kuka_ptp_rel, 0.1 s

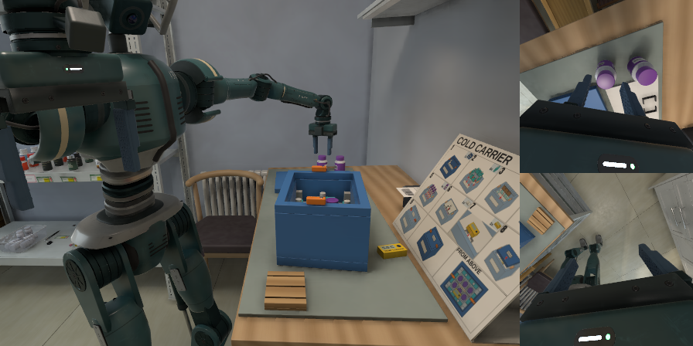R joints -26 113 47 116 -63 97 -138, 354 -325 350, 0 0 -100, 0 -100 0, 110. L joints 79 89 -105 41 -70 73 -148, 244 775 102, 0 0 -100, 99 -12 0, 52. Torso joints 484. Base. Camera 676 -506 445, -48 82 -31, 87 49 -5

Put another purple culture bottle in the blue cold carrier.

L: PTP_REL {A1 -1.19, A2 -0.69, A3 -0.64, A4 -0.84, A5 1.68, A6 -0.85, A7 -0.35}
